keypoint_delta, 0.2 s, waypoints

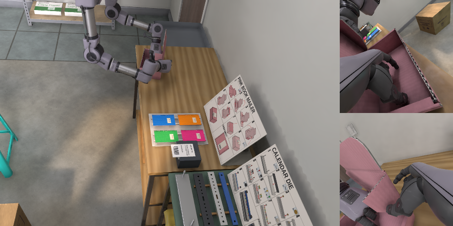R 114 1115 1442, -10 57 81, 99 0 12, 38, tips 13 9 124, 24 81 126, 5 43 74, -11 40 66, -27 38 59. L 46 1223 1566, -1 100 0, -2 0 100, 44, tips 15 -6 124, 24 -87 125, 5 -43 74, -11 -40 66, -27 -38 60. Base. Camera 2039, 10 73 67, 99 -14 0

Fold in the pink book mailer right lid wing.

R502500506505500501496500499t501502500i500498500m500500500r500500500l500500500 L499510500501499506501500497t496498499i501494500m500500500r500500500l500500500
